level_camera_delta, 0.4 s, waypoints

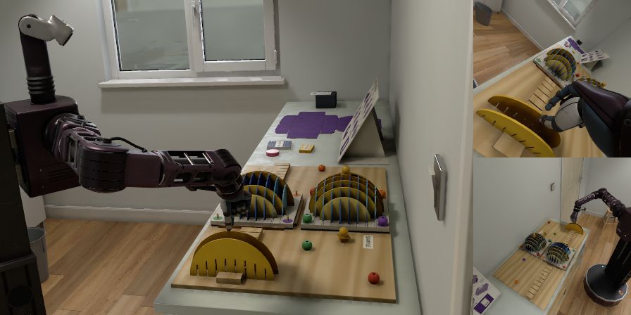R -42 543 1210, 0 100 1, 23 0 97, 3, tips 18 27 105, 18 51 105, 5 33 54, -8 32 49, -18 32 46. Base. Camera 683, -2 30 95, 100 6 0

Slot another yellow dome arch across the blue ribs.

R502526500499499500499t500500500i500501500m500500500r500500500l500500500
